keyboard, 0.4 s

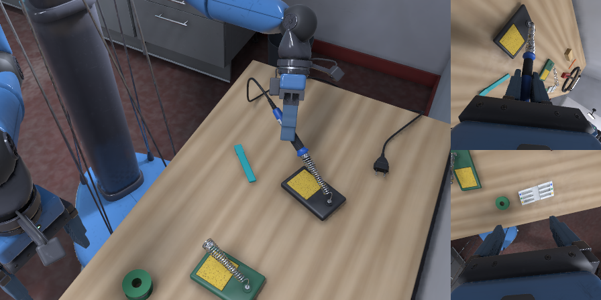R -250 554 255, 6 100 -8, -52 -4 -85, 94. L 125 642 588, -7 76 -64, -14 -64 -75, 22. Camera 1622, -1 76 65, 100 1 0

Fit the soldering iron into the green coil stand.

L> a18 r21 w21 x22
